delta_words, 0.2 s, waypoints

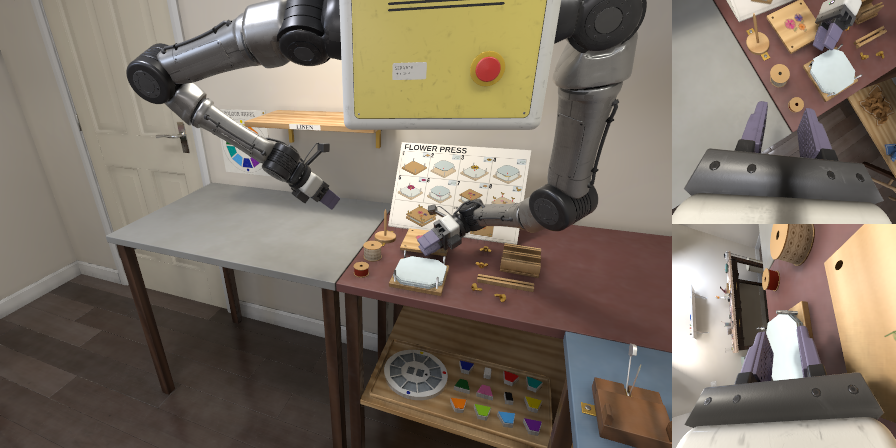R 231 573 1038, -87 41 -26, 22 81 54, 32. L -39 405 1017, 62 71 33, 47 0 -88, 40. Base. Camera 633, -2 43 90, 100 5 0

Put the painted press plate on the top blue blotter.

R right 3 up 29 away 6 tipaway 1 cw 1 tipleft 1 L right 22 up 12 away 16 tipaway 5 ccw 1 close 40 B500500500
